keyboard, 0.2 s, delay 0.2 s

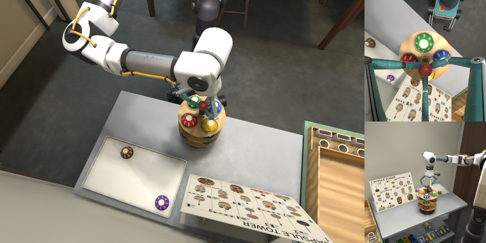R 64 650 343, 0 100 0, 99 0 -12, 26, tips 0 -20 166, 17 10 167, -17 10 167. Base. Camera 879, -1 91 41, 100 1 0

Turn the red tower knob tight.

> q22 z5 thumb 0 -2 -1 index 1 1 -1 middle -1 1 -1
